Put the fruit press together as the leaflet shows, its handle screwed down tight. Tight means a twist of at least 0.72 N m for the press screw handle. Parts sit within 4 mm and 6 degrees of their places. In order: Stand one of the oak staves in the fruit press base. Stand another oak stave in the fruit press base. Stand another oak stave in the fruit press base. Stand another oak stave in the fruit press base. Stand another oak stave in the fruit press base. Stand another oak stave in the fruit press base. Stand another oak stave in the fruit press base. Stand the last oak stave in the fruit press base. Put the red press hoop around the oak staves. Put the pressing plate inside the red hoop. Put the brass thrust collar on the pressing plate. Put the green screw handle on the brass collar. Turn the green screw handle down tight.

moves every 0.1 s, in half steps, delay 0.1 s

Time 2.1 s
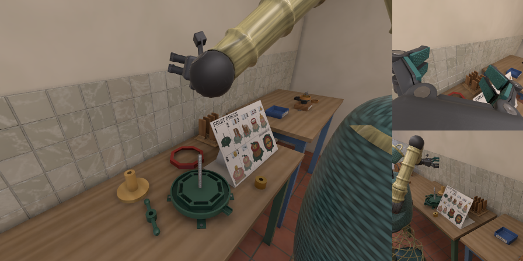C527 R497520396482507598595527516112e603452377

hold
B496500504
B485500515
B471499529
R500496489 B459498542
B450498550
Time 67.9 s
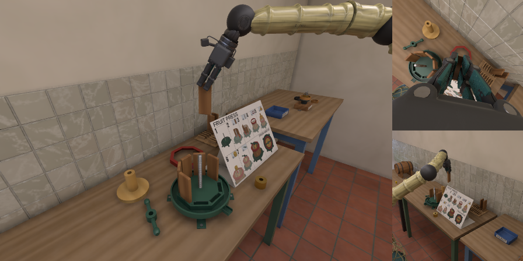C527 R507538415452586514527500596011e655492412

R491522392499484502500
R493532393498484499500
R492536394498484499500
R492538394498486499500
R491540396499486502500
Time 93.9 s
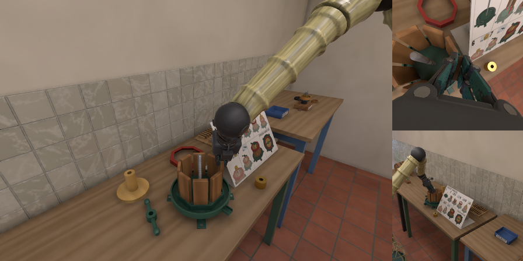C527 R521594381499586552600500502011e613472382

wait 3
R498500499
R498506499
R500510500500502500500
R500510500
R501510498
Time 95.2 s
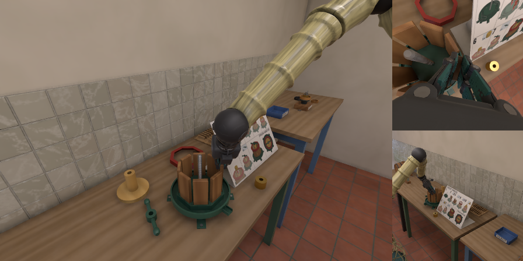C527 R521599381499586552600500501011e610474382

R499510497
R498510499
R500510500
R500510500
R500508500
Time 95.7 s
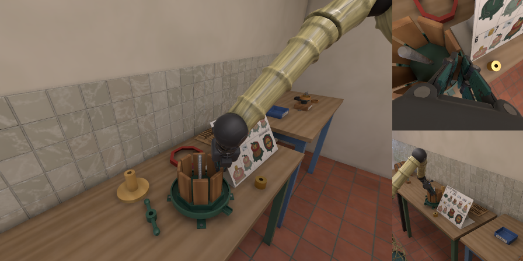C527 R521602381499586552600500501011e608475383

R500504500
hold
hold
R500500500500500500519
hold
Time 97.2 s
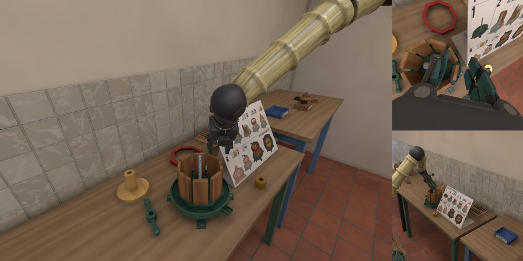C527 R517580386499586551600500501044e618469381

R448498561504500500500
R442524569504500500500
R438538576504500500500
R438544576504500500500
R438548576504500500500
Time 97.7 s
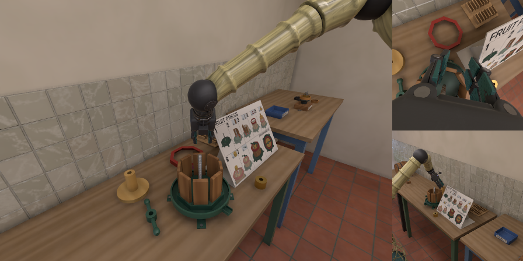C527 R499587407500584554600499501044e606479386

R440552572505498503500
R441558571505498503500
R442562569
R443564567504500500500
R444564568506500501500
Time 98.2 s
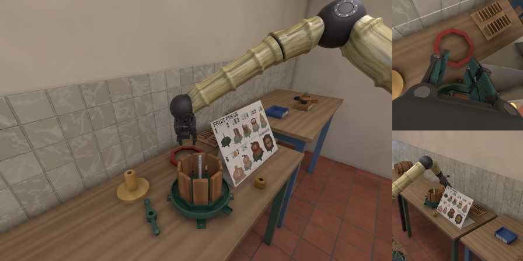C527 R483603427500582557600499501044e591496391

R443564567
R443564567504498502500
R445564566505498503500
R451558560506500501500
R458548550
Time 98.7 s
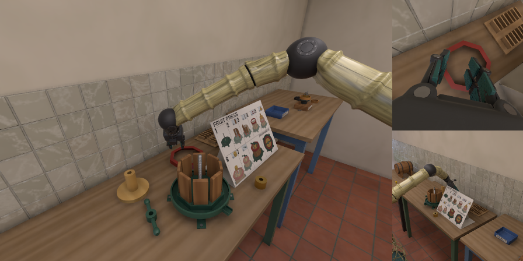C527 R469619444500581559600499501044e577518393

R468534535
R480522521
R491512509504498502500
R496504503
hold
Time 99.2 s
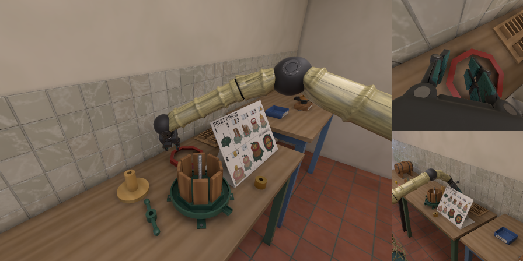C527 R465623449499580560600500501044e573527393

R500500500
hold
hold
R500500500
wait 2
R500502500
R496520498
R495538497
R495548497
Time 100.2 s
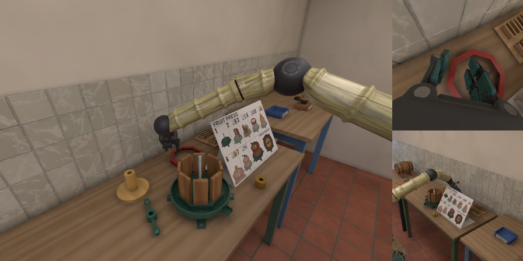C527 R464628449499580560600500501044e572530393

R498544499
R501532498
R499522497500500500460
R498510499500500500460
R500504500500500500460
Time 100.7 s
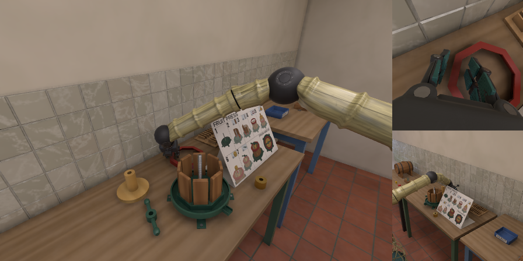C527 R464636449499580560600500501021e570535393

hold
R501496498
R499478497
R498454495500498500500
R495422488500496500500
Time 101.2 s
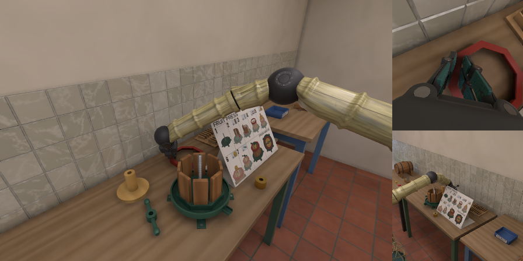C527 R464633448499580560600500502016e571531393

R493402478498494499500
R488394467499492497500
R485396459501490498500
R485404447501488498500
R483410437498484499500
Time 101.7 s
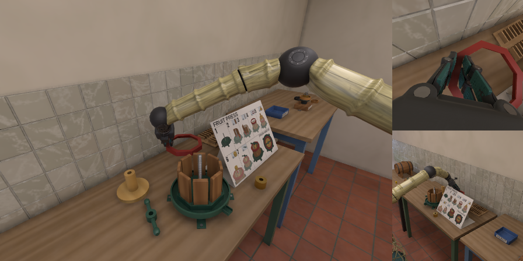C527 R461607440494580560600501509016e576514390

R488420424499480497500
R495428414501478498500
R502436409501478498500
R510440406498476499500
R521448403498476499500
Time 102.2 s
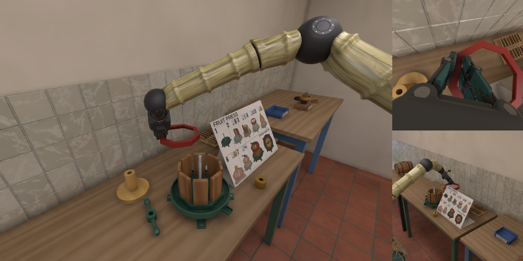C527 R459587418482579558596501529016e584497385

R533456402499474497500
R542466402499474497500
R550476404499474497500
R556488405499472497500
R560500407499472497500
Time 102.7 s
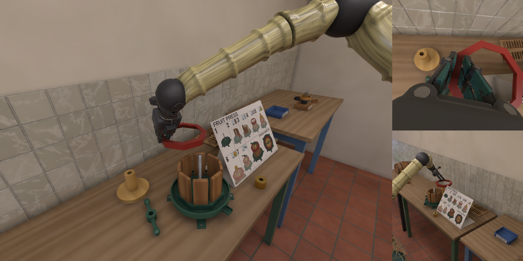C527 R472578389467580551584501554016e598482383

R562516411499472497500
R560532419501474498500
R550548434501480498500
R537554451499486497500
R522548471499490497500
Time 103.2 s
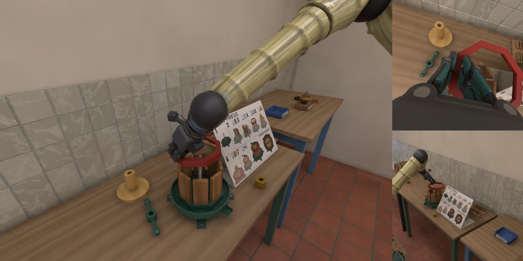C527 R485585370457579543572501570016e605478384

R512534486
R507518495
hold
R501500498
hold
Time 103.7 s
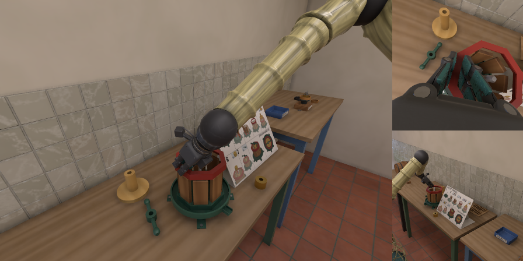C527 R488592367457580541570501572016e604479385

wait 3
R500502500
R498506499
R498508499
R498508499503498499500
R501508498503498499505
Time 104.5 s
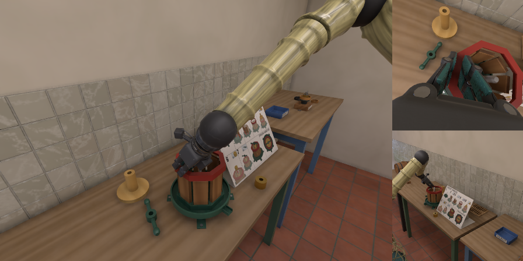C527 R487594367457580541570501572016e603480385

R501508498
R501508498
R501508498
R501508498
R500508500
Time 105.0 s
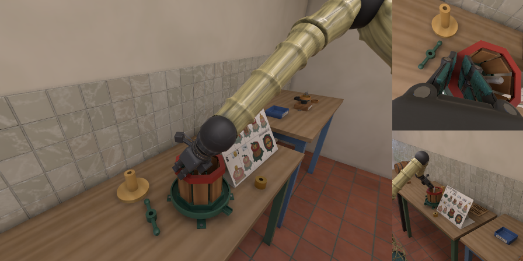C527 R487597367456580541569500572017e602481385

R500510500
R500514500
R500512500
R500512500500500500500
R498512499
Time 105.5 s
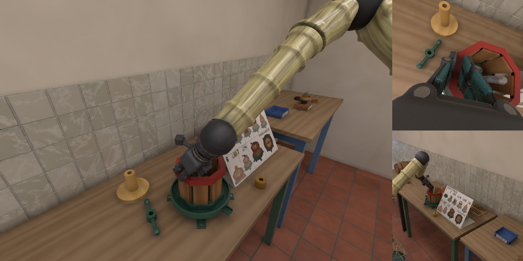C527 R487599367456580542569500572017e601482385

hold
hold
R500508500
hold
hold
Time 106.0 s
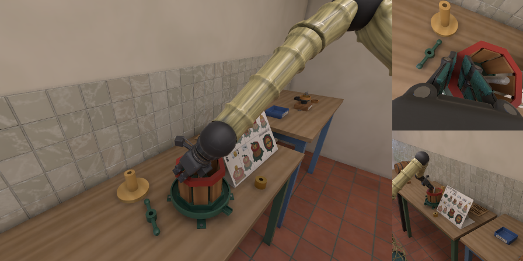C527 R487599367456579542569500572017e600482385

R500508500498500499515
hold
hold
hold
R500488500
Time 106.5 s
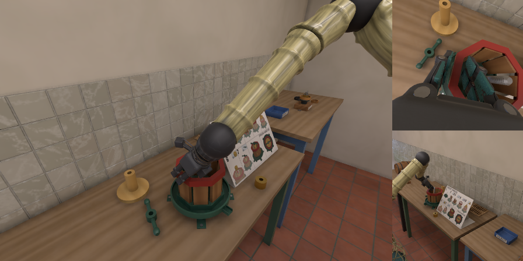C527 R487600367456580542569500572032e600483385

R500470500
R496452503
R491440504500498500500
R475448509500494500538
R452470518499492497500
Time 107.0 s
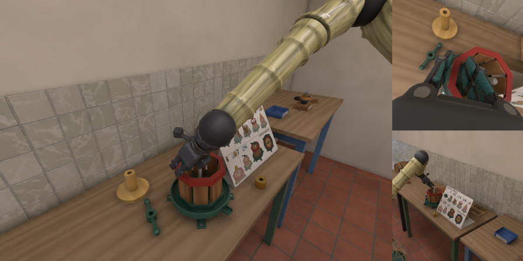C527 R485588368455580541567500574035e605479385

R430490531497488496500
R413504538496482498500
R407516540496482498500
R408528538499482497500
R408536538499482497500
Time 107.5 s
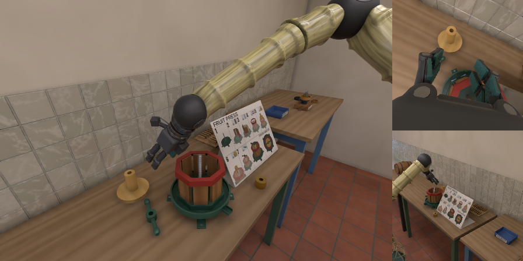C527 R464589377454582532558500582070e594493390

R410540539498482499500
R412542540498482499500
R413542538498482499500
R417540534499482497500
R428538530499486497500
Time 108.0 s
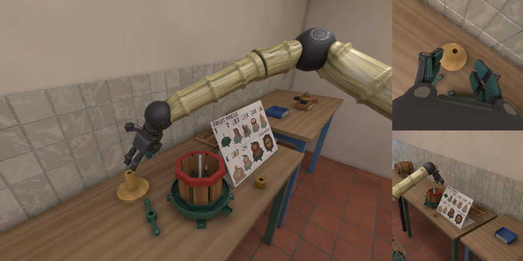C527 R440600387452585522543500590070e579516393

R446532522500490500500
R466524514501492503500
R483514507
R492506503
R496504498500500500500
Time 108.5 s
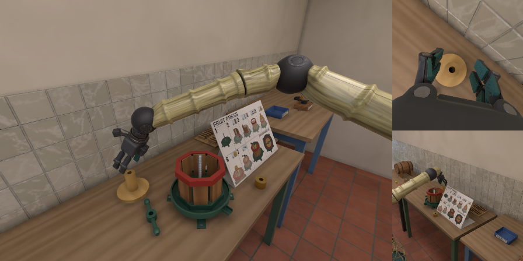C527 R429607392450585518536501593070e573526393

hold
R500500500
hold
hold
hold
R499512497
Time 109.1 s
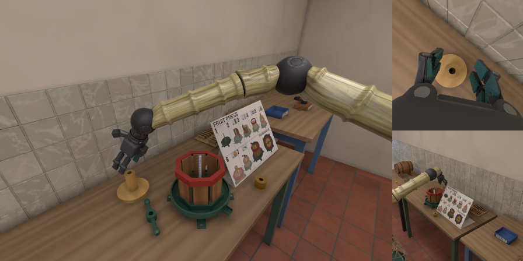C527 R429607392451585518536501593070e573526393

R497532494502498501500
R495548493
R495552497
R498546499
R500534500
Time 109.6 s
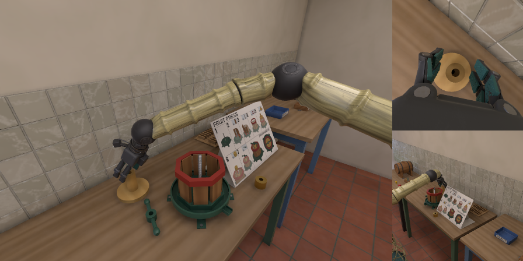C527 R428619391450585518535500594070e570532392

R501518498500500500460
R501506498500500500460
R500502500500500500460
R500500500500500500460
R500500500500500500490
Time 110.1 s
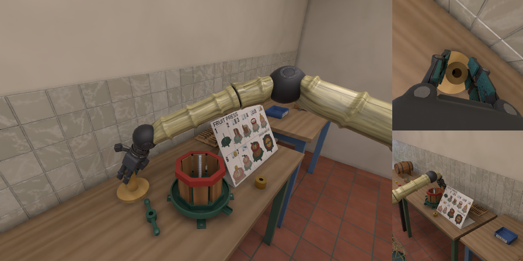C527 R428621391450585518535500594041e570533392

R500500500500500500490
R503490499500500500490
R504472500
R510446498
R522424496
R537412494
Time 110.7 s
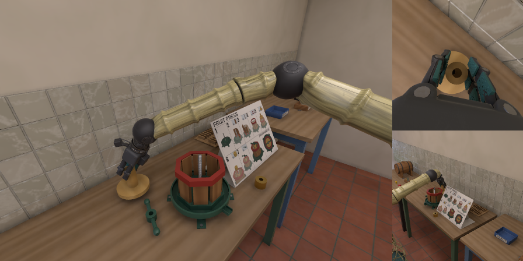C527 R430611391450585519535500594041e574526394

R551412493
R558414492
R561416491
R562418489
R561418491
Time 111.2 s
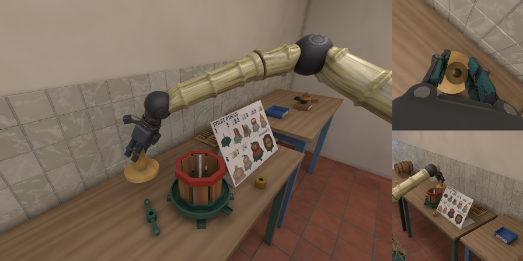C527 R447586388450584519535500594041e589509398

R565420491
R571424489
R576430488
R582440489
R589450490
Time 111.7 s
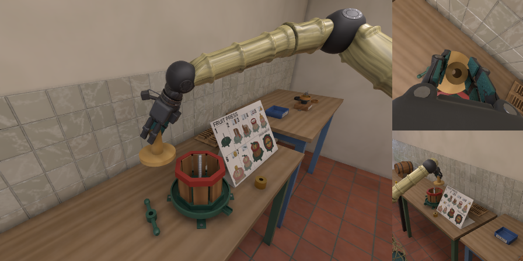C527 R465569386450584519535500594041e609494401

R594458488
R595468486
R598478485
R590492488
R575504490
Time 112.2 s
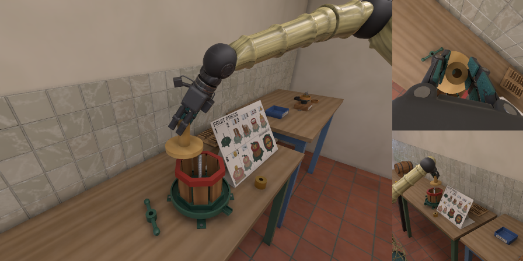C527 R491561382450584519535500594041e633486404

R554514492
R530520495
R514518498501500498500
R505510498
R503502499
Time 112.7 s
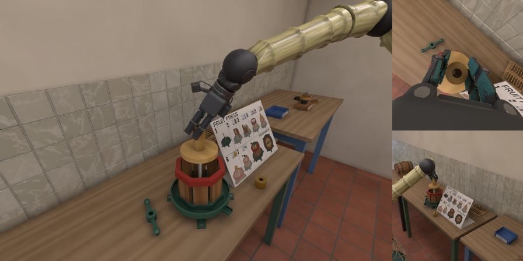C527 R499566381450585519535500594041e639486406

hold
hold
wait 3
R499502497
R499508497498500499500
R499514497
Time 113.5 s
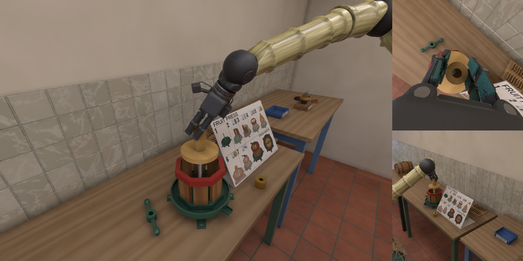C527 R499566381451585519535500594041e639487406

R500514500
R501518498
R501524498
R500538500
R500552500
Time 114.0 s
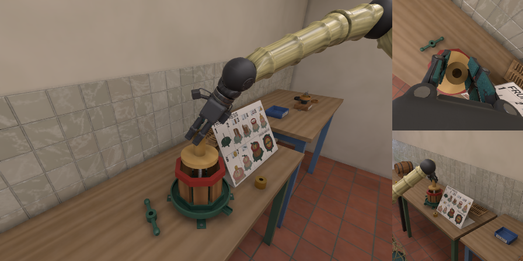C527 R499574381451585518535500594041e637489407

R500562500
R501566498
R501568498
R501566498
R500564500
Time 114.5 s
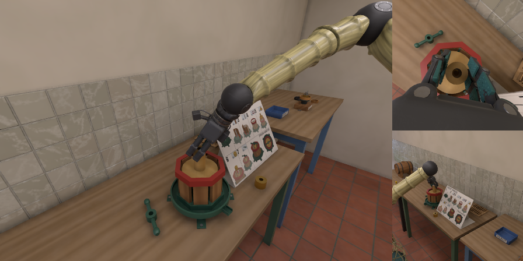C527 R499592381451585518535500594041e631494410

R501562498
R501554498
R501540498
R501524498
R501516498
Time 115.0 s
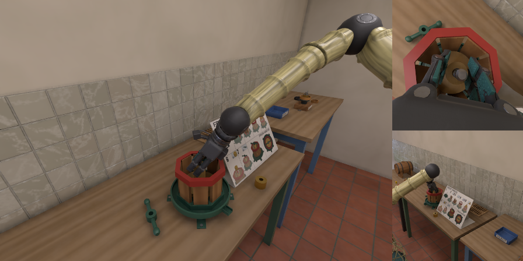C527 R499605381451585518535500594041e626500412

R501510498
R500504500
hold
hold
R500502500500500500515
hold
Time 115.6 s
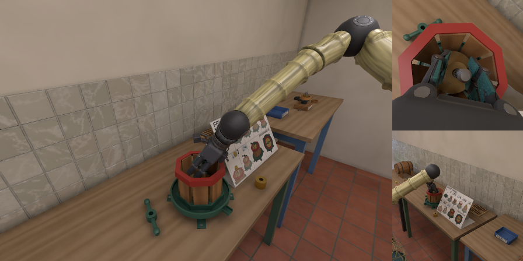C527 R499606381451585518535500594041e625500412

hold
hold
R500488500
R500470500
R503444499
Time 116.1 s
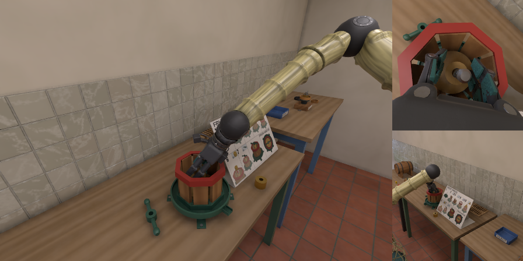C527 R499604381451585518535500594056e626499412

R504420497
R509410500500502500520
R518416505499504497500
R534438509499506497500
R552466513499510497500
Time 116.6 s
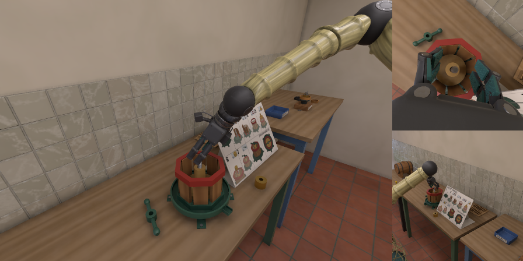C527 R504583382452586519538500593076e637490408

R571496519499514497500
R586520522499516497500
R594534524497516496500
R595542525498516495500
R592548523498518495500
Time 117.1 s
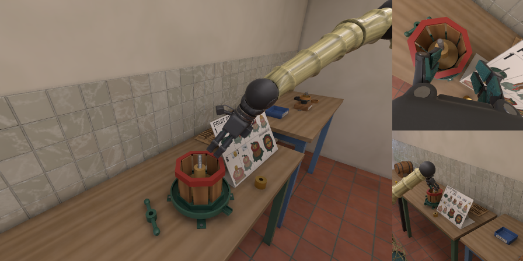C527 R527588388457587524550500586076e656489410

R586556520497516496500
R582564520497516496500
R578570520498514495500
R574574518500514496500
R570576516499514497500
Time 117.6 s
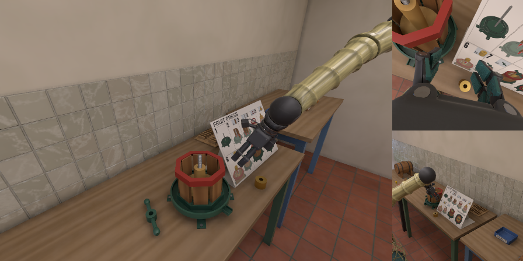C527 R549606394464589529562500578076e669496415

R567570514499512497500
R561562513497510496500
R546546511499508497500
R529530506501506498500
R516518504499504497500
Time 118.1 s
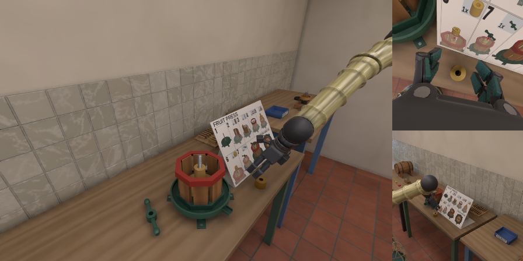C527 R564621397467589531569500572076e676505419

R508510502
hold
hold
hold
hold
hold
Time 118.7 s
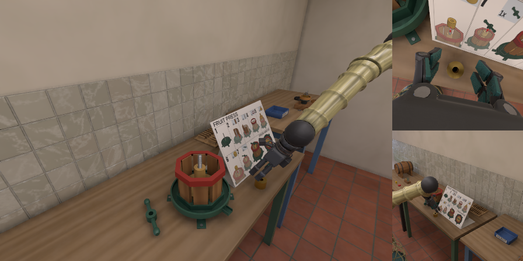C527 R565622397469590530570500572076e677506419

hold
R500512500
R501534503501502503500
R503550504
R502556501
R500546500
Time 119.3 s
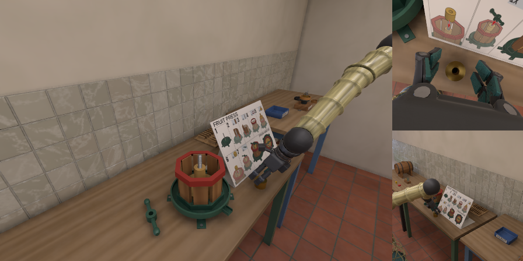C527 R565633398468590531570501571076e674512423

R500534500
R501520498500500500460
R501508498500500500460
R500500500500500500460
R500498500500500500460
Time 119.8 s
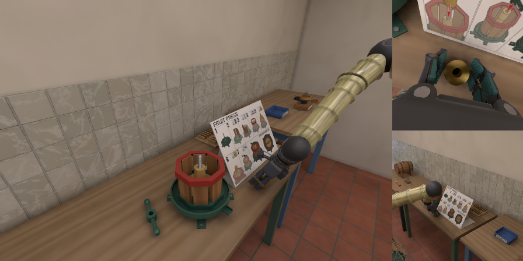C527 R565637398468590531570500571047e672516424

R498498499500500500490
R498498499500500500490
R498488499500500500490
R496468498
R491442495
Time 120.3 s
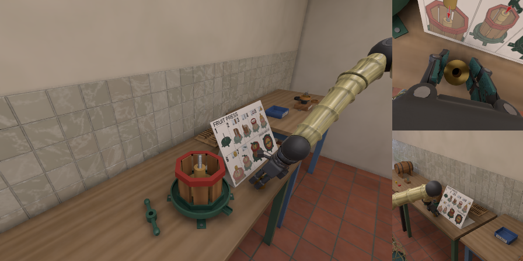C527 R565634398468590531570501571047e672514424

R481416493500498500500
R465406489
R448406487500498500500
R436412485501496498500
R431414482
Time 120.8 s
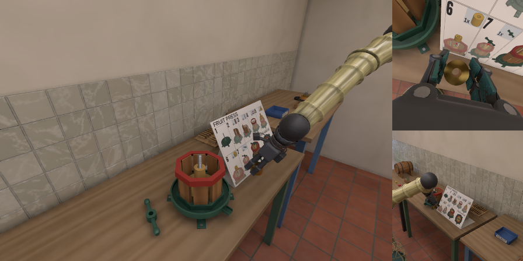C527 R552609395468590530568500573047e669497415

R429418481502496501500
R429420481501496503500
R425426479499496502500
R419432478500496500500
R413442477500494500500
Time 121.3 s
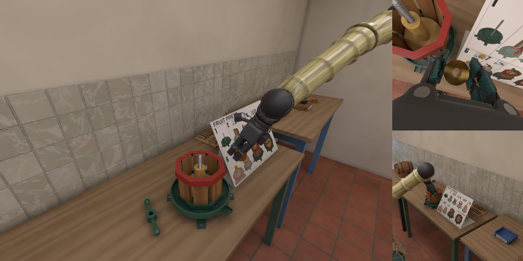C527 R534591390467590529566500575047e655486407

R408448477
R406452476501496503500
R406456476501494503500
R415466476
R427482480500496500500
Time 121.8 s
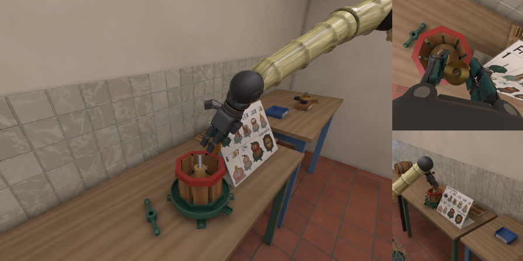C527 R508579384465590528563500578047e635482401

R447500486
R468512492
R486514497501498503500
R496506498
R501500498
